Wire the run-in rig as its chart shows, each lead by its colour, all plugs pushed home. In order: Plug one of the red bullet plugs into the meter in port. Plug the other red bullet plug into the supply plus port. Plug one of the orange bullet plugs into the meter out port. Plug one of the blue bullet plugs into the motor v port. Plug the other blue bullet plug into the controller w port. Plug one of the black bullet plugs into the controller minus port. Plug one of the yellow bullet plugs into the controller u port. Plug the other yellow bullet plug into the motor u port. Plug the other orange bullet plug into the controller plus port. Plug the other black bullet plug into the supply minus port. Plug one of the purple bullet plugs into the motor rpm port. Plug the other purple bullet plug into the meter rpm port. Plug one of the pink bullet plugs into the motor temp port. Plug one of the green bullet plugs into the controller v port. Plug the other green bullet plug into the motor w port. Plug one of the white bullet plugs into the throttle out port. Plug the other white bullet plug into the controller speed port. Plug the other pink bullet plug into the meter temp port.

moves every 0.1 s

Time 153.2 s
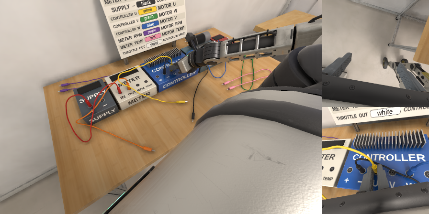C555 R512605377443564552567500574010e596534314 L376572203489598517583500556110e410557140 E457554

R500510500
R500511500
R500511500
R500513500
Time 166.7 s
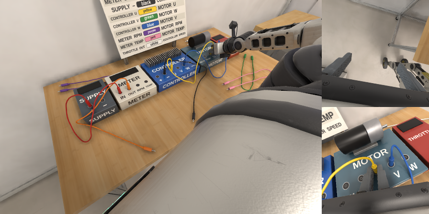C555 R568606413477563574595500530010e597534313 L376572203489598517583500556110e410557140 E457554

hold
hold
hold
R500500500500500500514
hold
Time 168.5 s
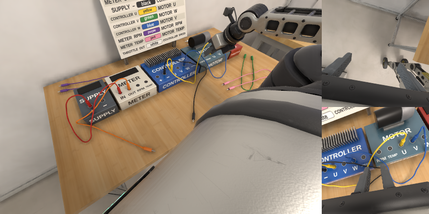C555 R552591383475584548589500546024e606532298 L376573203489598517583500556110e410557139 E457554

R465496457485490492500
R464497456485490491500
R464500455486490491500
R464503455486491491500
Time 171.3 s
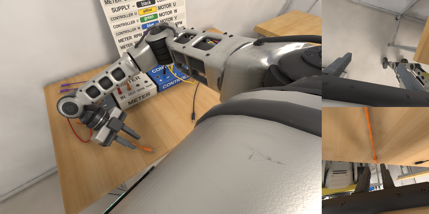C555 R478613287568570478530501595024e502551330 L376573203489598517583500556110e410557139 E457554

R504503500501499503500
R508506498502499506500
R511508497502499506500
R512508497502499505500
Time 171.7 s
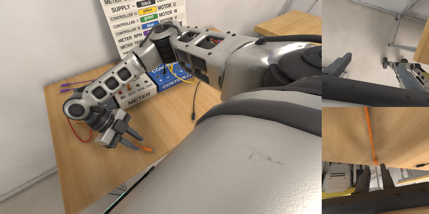C555 R481615286564575480529501596024e505551332 L376573203489598517583500556110e410557139 E457554

R512508497
R512508497501500502500
R510510497
R507512498
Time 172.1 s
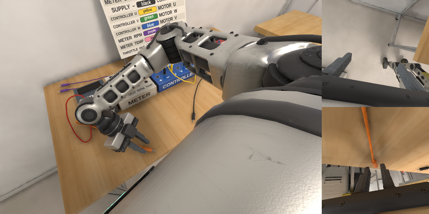C555 R486619285561577482529500596024e509552333 L376573203489598517583500556110e410557139 E457554

R502511499
R500507500
R500503500
hold
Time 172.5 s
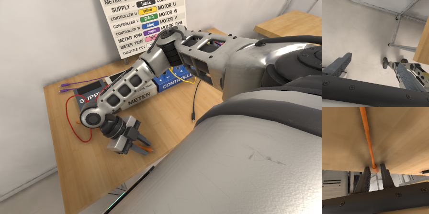C555 R487622285561577481529500596025e509554333 L376573203489598517583500556110e410557139 E457554

R500500500500500500475
hold
hold
hold
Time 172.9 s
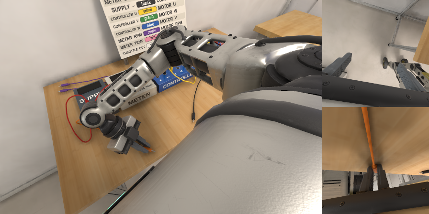C555 R487622285561577482529500596011e509554333 L376573203489598517583500556110e410557139 E457554

hold
hold
R500491500500500501500
R500480501501500502500
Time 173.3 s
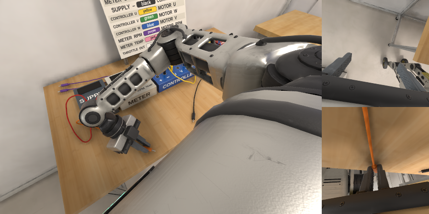C555 R487620285560578482529500596011e509553333 L376573203489598517583500556110e410557139 E457554

R500469506502502505500
R501464511503503509500
R503469519504504513500e531472516
R504478526505505515500e539473515
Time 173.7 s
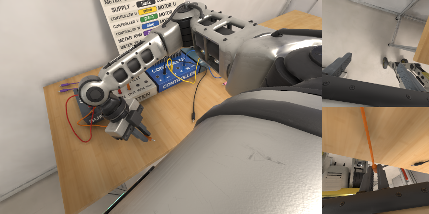C555 R487607289549585483532500595011e518543339 L376573203489598517583500556110e410557140 E457554

R505484530506505516500
R505486531506505516500
R505487531506505516500
R505486532507505516500
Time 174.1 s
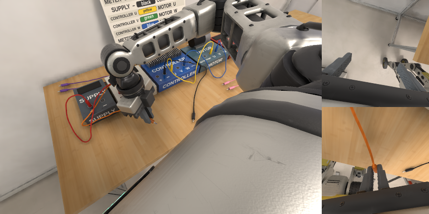C555 R490600304523597489540501592011e538535342 L376572203489598517583500556110e410557139 E457554

R505487532508505516500
R505488533508505516500
R505488533508505515500
R506488534508505515500
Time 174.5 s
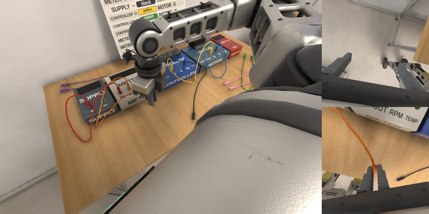C555 R492595316502600499546500589011e559532339 L376572203489598517583500556110e410557139 E457554

R506489534509505515500
R506490535509505516500
R506490535509505516500
R507491536510505515500
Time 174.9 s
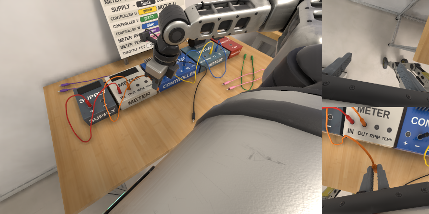C555 R494591331479597512553500585011e578532331 L376572203489598517583500556110e410557139 E457554

R507491536510505514500
R507491536510505515500
R507490537511505515500
R507490537511505514500
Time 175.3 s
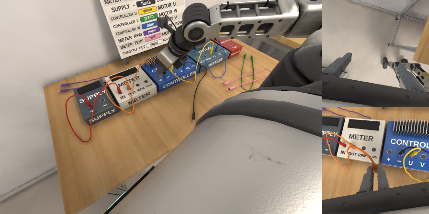C555 R498587347461587529559500581011e590532321 L376572203489598517583500556110e410557140 E457554

R503490537511505514500
R498492537511506514500
R492503533510505513500
R488516526509504511500
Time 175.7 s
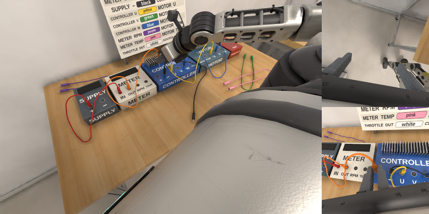C555 R496585364446570547565500576011e594532317 L376572203489598517583500556110e410557140 E457554

R491528514506503507500
R496536504503502504500
R499533499502501503500
R499524499
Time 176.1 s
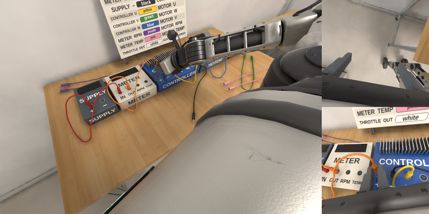C555 R495597366444565551567500574011e590534321 L376572203489598517583500556110e410557139 E457554

R500512499501500501500
hold
hold
hold
hold
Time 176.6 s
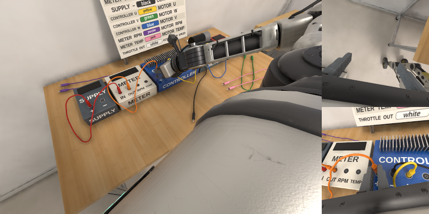C555 R495601366443564552567500574011e589534321 L376572203489598517583500556110e410557139 E457554

R500502502
R501504502
R501505501
R501505500
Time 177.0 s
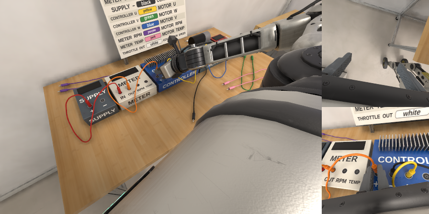C555 R495602367443564552567500574011e589535322 L376572203489598517583500556110e410557139 E457554

R500506500
R500506500
R500507501
R500508501
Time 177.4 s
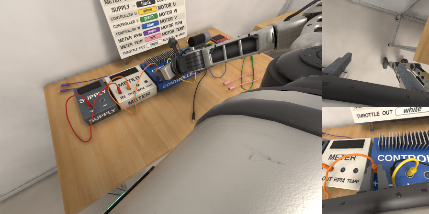C555 R495604367443564552567500574011e588535323 L376572203489598517583500556110e410557140 E457554

R500507501
R500508501
R500510501
R500511501
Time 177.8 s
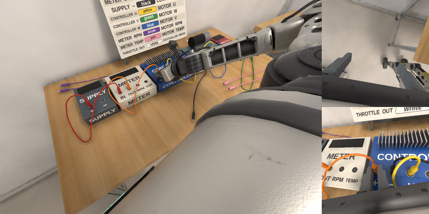C555 R495606367442563552567500574011e587535323 L376573203489598517583500556110e410557140 E457554

R500511501
R500512501
R500514501
R500501501499500500500
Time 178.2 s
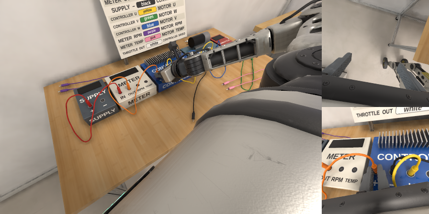C555 R495606367442561553567499574011e587536324 L376573203489598517583500556110e410557140 E457554

R500501501498500498500
hold
hold
R500501501500500500500
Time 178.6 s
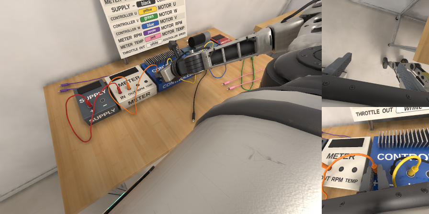C555 R495606367443563552567500574011e587536323 L376572203489598517583500556110e410557140 E457554

hold
R500502500499500500514
R500502500499500499500
hold
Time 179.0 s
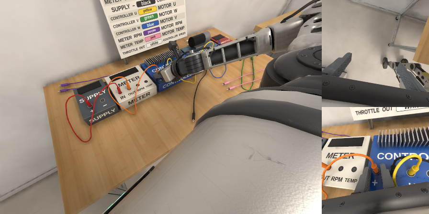C555 R495606366443564551567500574025e587536323 L376572203489598517583500556110e410557139 E457554

hold
R500499500
R504493497
R509485493500501500500
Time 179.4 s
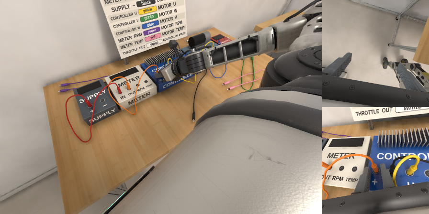C555 R496605366443564552567500574025e588535322 L376572203489598516583500556110e410557139 E457554

R515477487498502498500
R519472484496504495500
R519476485493507493500
R516484488490509490500
